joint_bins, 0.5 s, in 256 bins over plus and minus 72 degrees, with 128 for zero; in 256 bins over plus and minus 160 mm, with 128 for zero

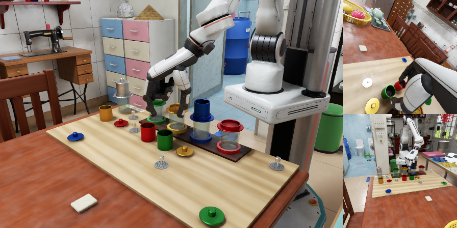R joints -26 10 118 -62 51 80, 582 144 884, -1 0 -100, 83 -55 -1, 38, tips 21 26 176, 21 108 178, 9 62 105, -14 58 93, -30 56 84. Torso joints 434. Camera 902 832 1189, -41 -83 -38, -90 44 -1

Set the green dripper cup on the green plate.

130 134 131 122 115 136 70 128 128 128 128 128 128 128 128 128 128 128 128 128 128 128 128
